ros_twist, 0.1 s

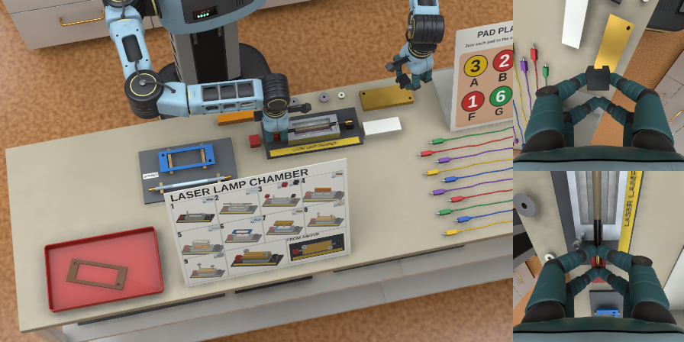R 454 24 848, 0 0 -100, 98 -21 0, 0, tips 19 -9 127, 19 5 126, -19 6 127, -19 -6 127. L 475 390 937, 0 0 -100, -99 -11 0, 22, tips 19 18 130, 19 -19 131, -19 -4 126, -19 6 126. Base. Camera 1239 -310 2625, -36 13 -92, 36 93 -1

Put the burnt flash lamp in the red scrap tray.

right_twist: {linear: {x: -0.001, y: -0.005, z: -0.003}, angular: {x: 0.00, y: 0.00, z: 0.00}}
right_gripper: {position: 0.018}
right_thumb: {thumb_x: 0.000, thumb_y: 0.000, thumb_z: 0.000}
right_index: {index_x: 0.000, index_y: 0.013, index_z: 0.005}
right_middle: {middle_x: 0.000, middle_y: 0.000, middle_z: 0.000}
right_ring: {ring_x: 0.000, ring_y: 0.000, ring_z: 0.000}
left_twist: {linear: {x: 0.000, y: 0.000, z: 0.000}, angular: {x: 0.00, y: 0.00, z: 0.00}}
left_gripper: {position: 0.007}
left_thumb: {thumb_x: 0.000, thumb_y: 0.000, thumb_z: 0.000}
left_index: {index_x: 0.000, index_y: 0.000, index_z: 0.000}
left_middle: {middle_x: 0.000, middle_y: 0.000, middle_z: 0.000}
left_ring: {ring_x: 0.000, ring_y: 0.000, ring_z: 0.000}
cmd_vel: {linear: {x: 0.000, y: 0.000}, angular: {z: 0.00}}
